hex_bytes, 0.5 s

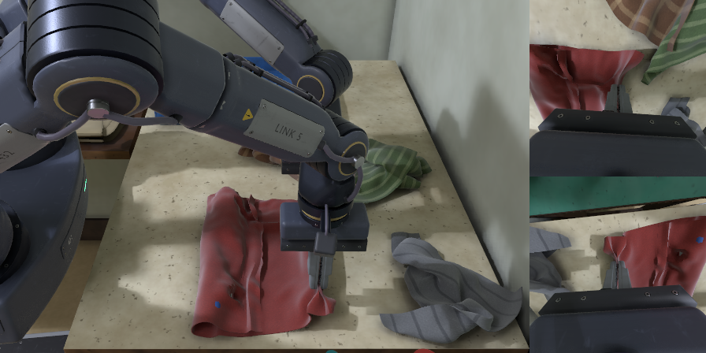R 76 567 536, 0 100 0, -100 0 0, 3. L 82 565 702, 0 100 0, 100 0 -1, 2. Base. Camera 611, 0 59 81, 100 0 0

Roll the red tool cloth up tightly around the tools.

8018EF62E800800800F867FE6F462C800800800F90800800800
